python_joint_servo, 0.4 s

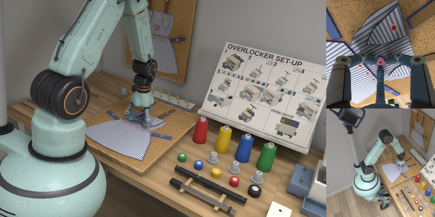R joints 3 26 126 1 20 58, 365 -19 4, -1 0 -100, 48 -88 -1, 26, tips 0 -21 132, 18 10 132, -19 10 132. Torso joints 262. Base. Camera -525 -574 668, 78 40 -49, 50 -86 9
arm.servo_j([0.048, 0.461, 2.191, 0.024, 0.348, 1.004])
arm.gripper.move(0.026)
arm.move_thumb(0.000, -0.021, 0.132)
arm.move_index(0.018, 0.010, 0.132)
arm.move_middle(-0.019, 0.010, 0.132)
torso.move(0.262)
base.move(0.000, 0.000, 0.000)

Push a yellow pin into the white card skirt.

arm.servo_j([0.043, 0.349, 2.142, 0.015, 0.507, 0.931])
arm.gripper.move(0.027)
arm.move_thumb(0.000, -0.021, 0.133)
arm.move_middle(-0.019, 0.011, 0.133)
